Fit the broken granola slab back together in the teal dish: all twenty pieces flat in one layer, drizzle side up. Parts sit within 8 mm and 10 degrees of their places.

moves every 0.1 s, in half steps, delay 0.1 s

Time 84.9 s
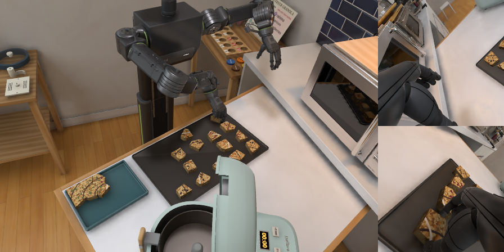C545 R549743508500600500566500425028t513510604i513565605m505537560r492534554l482533549e493666471 L595676528500600500447500585081t513510603i518411604m503410605r489410602l476412586e601652619

R484452488500506500500r500500498l500500498e493450492
R469450474500510500500i500492499m500500497r500500498l500500498e482436485
R447460452500518500500r500500498l500500498e474420483
R424476433500528500500e468406484
R402484411500536500500t500508500m500501498r500501498l500501498e456398484
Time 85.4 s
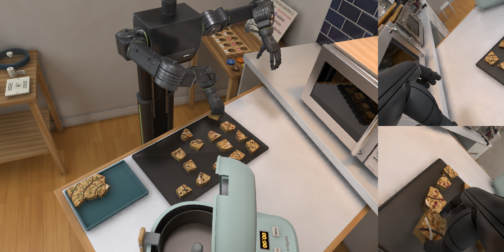C545 R544735504500600500562500421027t513511604i512565605m505537556r492534551l482533546e490657469 L595676528500600500447500585081t513510603i518411604m503410605r489410602l476412586e601653619

R386490395501544502500e432418470
R374492383501548502500e409444458
R371494378501550502500e391466452
R370496379500550500500r499501499e381476454
R368496380498550501500e368484456
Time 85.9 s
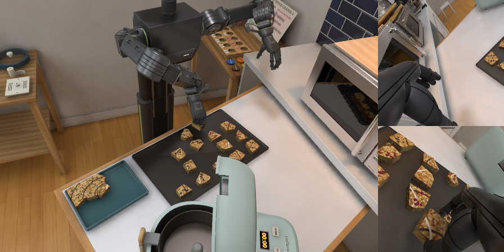C545 R522734483500600501536500407028t513511605i512565605m505538554r492534549l482534544e476642463 L595676528500600500447500585081t513510603i518411604m503410605r489410602l476412586e601653619

R368496380499550503500e365486467
R368498380499550503500
R368500380499548503500
R368500380498548501500
R368500380498550501500
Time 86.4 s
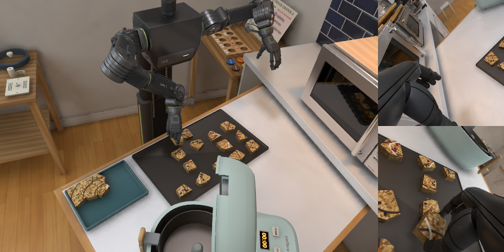C545 R497733459500600501503501400028t513511605i512565605m505538554r491535548l482534544e449639456 L595676528500600500447500585081t513510603i518411604m503410605r489410602l476412586e601653619

R370500379500550500500
R369502378498550501500e365530518
R370502379498550501500e371540524
R368504380498550501500e376558530
R367504379498550501500e392568533
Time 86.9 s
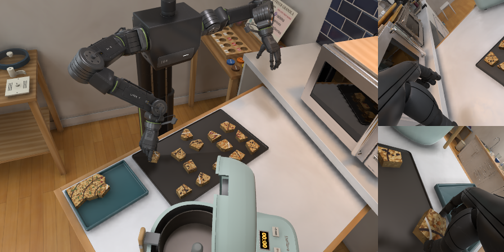C545 R475733437501600501474501404028t513511605i512565605m505538554r491535548l482534544e421643458 L595676528500600500447500585081t513510603i518411604m503410605r489410602l476412586e601653619

R365504380499550503500e408564533
R364504378499550503500e433554528
R362504379499550503500e462536518
R365506380498550501500
R367506379498548501500
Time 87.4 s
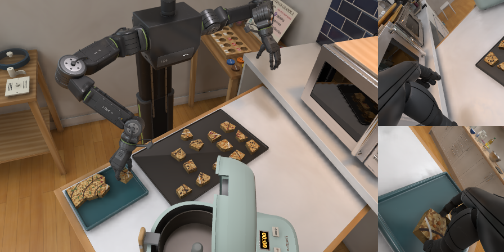C545 R447734411500600501440501420028t513511605i512565605m505538554r491535548l482534544e404654464 L595676528500600500447500585081t513510603i518411604m503410605r489410602l476412586e601653619

R371506381498548501500
R378506390498544501500
R391504404497540502500
R415504425497532502500
R436502445497524502500
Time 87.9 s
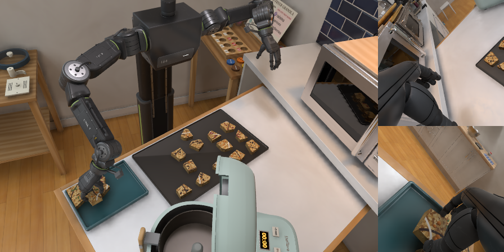C545 R424736388501600501419502441028t513511605i512565605m505538554r491535548l482534544e407658462 L595676528500600500447500585081t513510603i518411604m503410605r489410602l476412586e601653619

R460502468
hold
R493498495498504501500
R497498499
R498498501
